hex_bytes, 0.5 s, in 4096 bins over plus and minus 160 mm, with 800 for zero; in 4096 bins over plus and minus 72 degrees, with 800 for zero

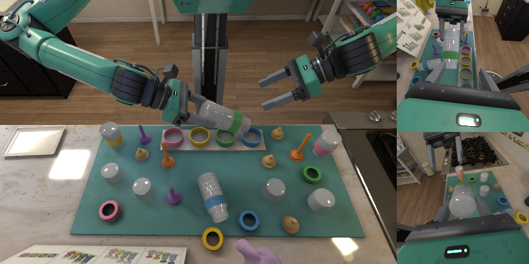R 21 432 383, 88 47 -1, 1 -4 -100, 59. L 167 404 425, -82 57 2, 9 10 99, 84. Base. Camera 668, -2 80 60, 100 2 0

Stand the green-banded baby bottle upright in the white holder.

8C96706407ECA308298BA8CE7DA89D82CA2178D3C8800800800
